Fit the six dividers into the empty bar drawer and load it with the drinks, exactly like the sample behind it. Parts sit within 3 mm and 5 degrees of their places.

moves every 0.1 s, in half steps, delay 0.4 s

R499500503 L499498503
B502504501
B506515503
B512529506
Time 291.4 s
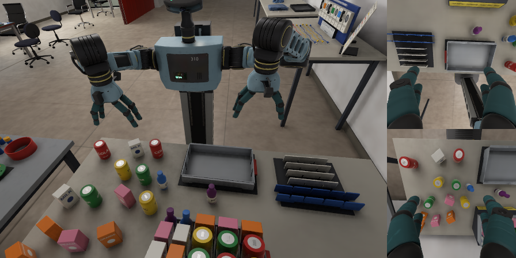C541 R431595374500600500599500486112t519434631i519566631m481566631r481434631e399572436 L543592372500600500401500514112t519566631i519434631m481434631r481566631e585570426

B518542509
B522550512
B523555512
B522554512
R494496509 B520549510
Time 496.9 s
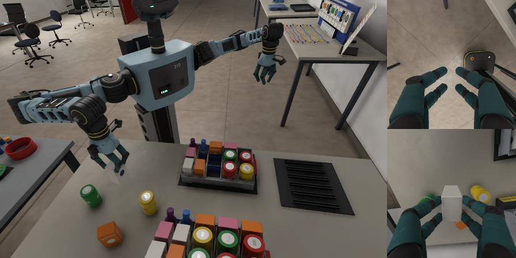C541 R427626355496600501595504468030t518478630i519524631m481524631r481477631e357586384 L578619474500600500418500443014t518515631i519485631m481484631r481515631e557593541

R646498570500490500500
R644498576500490500500e664486448 Le502500499
R644498578502490499500e660468468
R639498579502490499500e655456485
R632498574502492499500e651464502
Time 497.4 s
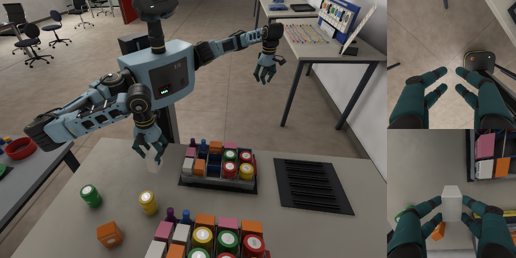C541 R458626366495600501596505474030t518478630i519524631m481524631r481477631e384592359 L578619474500600500418500443014t518515631i519485631m481484631r481515631e557593541

R617498567499492498500e635474513
R595498555499494498500
R568498539
R541500526501496497500
hold
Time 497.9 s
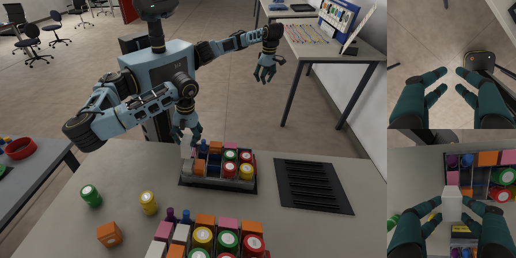C541 R487626381494600501598506481030t518478630i519524631m481524631r481477631e418588352 L579620474500600500418500443014t518515631i519485631m481484631r481515631e557593542

hold
hold
hold
hold
hold
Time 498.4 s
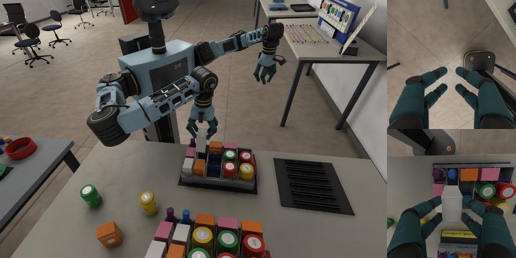C541 R499626388494600501598506484030t518478630i519524631m481524631r481477631e434586355 L579619474500600500418500443014t518515631i519485631m481484631r481515631e557594541

hold
R496498500
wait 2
R496516500499498498500
R494536499
R493560500498498497500
R496572500
R497576502
R497576502
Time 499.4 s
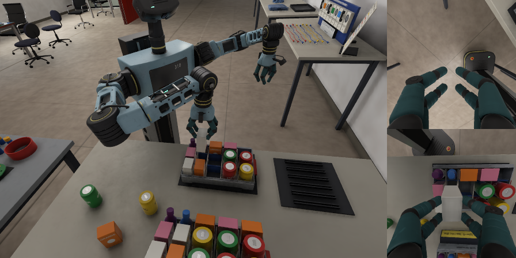C541 R499627388495600501599505484030t518478630i519524631m481524631r481477631e434586355 L579619474500600500418500443014t518515631i519485631m481484631r481515631e557594541

R496574500t500521492i500465482
R496570500
R497560499e498520501
R497546499
R497528499
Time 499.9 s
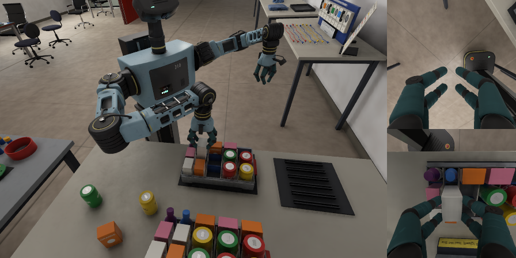C541 R499641388496600500599504485030t518478630i519524631m481524631r481477631e433593354 L579619474500600500418500443014t518515631i519485631m481484631r481515631e557594541

hold
hold
hold
R496500500t500516495i500472489m500473489r500526490
Rt500506498i500490497m500490497r500509497
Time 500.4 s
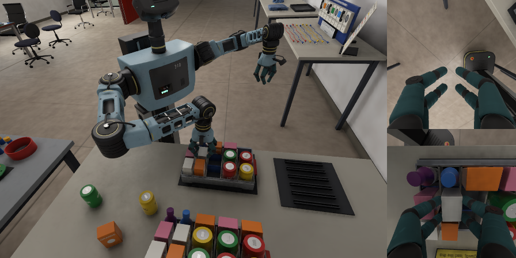C541 R499653388496600500599504485030t518478630i519524631m481524631r481477631e432597354 L579619474500600500418500443014t518515631i519485631m481484631r481515631e557593542

Rt500499500i500501500m500501500r500499500
Rt500497500i500502500m500502500r500497500
Ri500501500m500501500
hold
R496498500
R496484500
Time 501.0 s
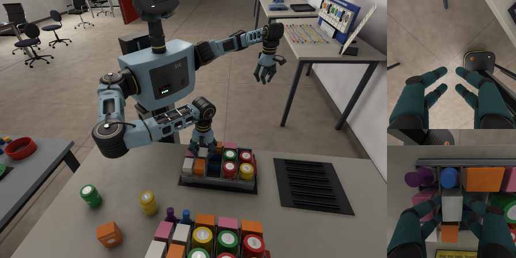C541 R499654388496600500599504485034t518477630i519527631m481526631r481477631e432598354 L579620474500600500418500443014t518515631i519485631m481484631r481515631e557593542

R493466497500498500500r500497500
R475454480500494500500
R451454458502486499500
R424468430502478499500
R404482410502472499500t500499501r500499501
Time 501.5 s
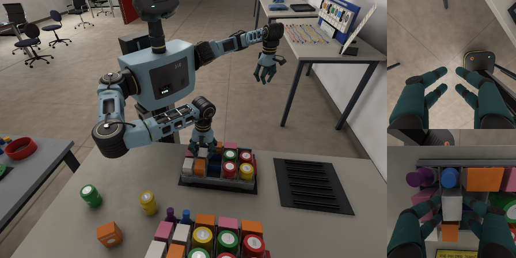C541 R499653388496600500599504485037t518475630i519527631m481527631r481475631e432597354 L579619474500600500418500443014t518515631i519485631m481484631r481515631e557593541

R391494399501470497500
R387498395499470498500
R384500394499468498500t500499500
R385500393500468500500
R385500396500468500500
